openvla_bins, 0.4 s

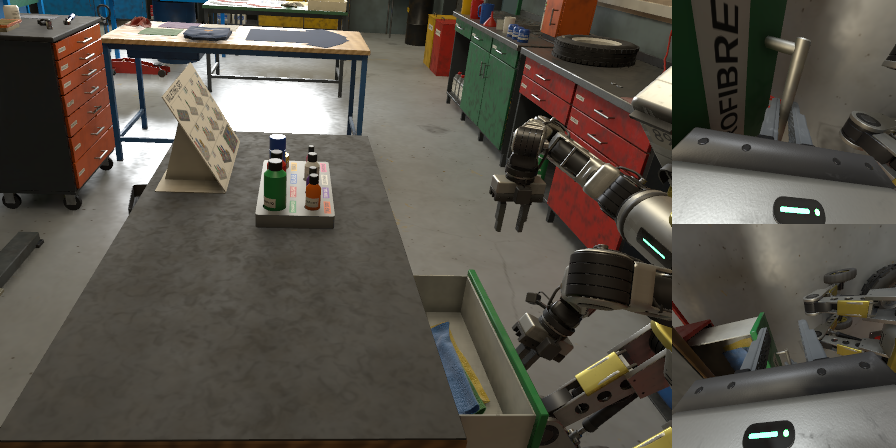R 408 5 1328, -6 88 46, 100 3 7, 40. L 372 306 1189, -54 76 37, 84 46 29, 13. Base. Camera 1474, 6 -89 -46

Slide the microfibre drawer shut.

128 128 128 128 128 128 93 96 127 126 128 128 128 0 128 128 128
